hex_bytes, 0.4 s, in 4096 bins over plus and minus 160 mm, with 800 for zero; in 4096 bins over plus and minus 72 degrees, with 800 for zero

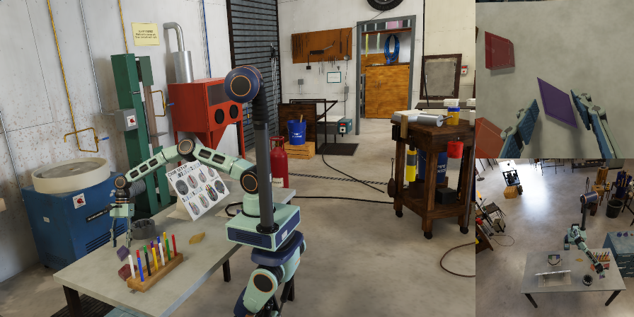R -608 788 1481, -8 93 -37, -98 0 21, 60. Base. Camera 850, -2 28 96, 100 8 0

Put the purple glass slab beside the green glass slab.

7998048D88008008008FC800800800
